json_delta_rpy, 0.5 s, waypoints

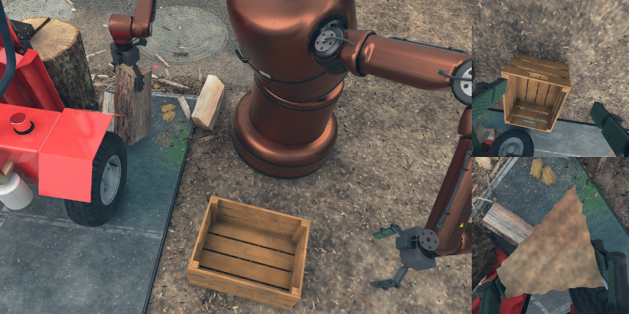R 589 -394 404, 4 -7 -100, -35 93 -8, 102. L 362 707 444, 21 -28 -94, 80 60 0, 138. Camera 945 672 1416, -40 -42 -82, -79 61 7

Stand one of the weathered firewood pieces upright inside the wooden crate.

{"right": {"position": {"x": -32.9, "y": 187.0, "z": 28.2}, "rotation": {"roll": 1.2, "pitch": -1.2, "yaw": 21.7}, "grip": 0.67}, "left": {"position": {"x": -0.4, "y": 0.2, "z": -0.3}, "rotation": {"roll": -0.1, "pitch": -0.1, "yaw": 0.0}}}
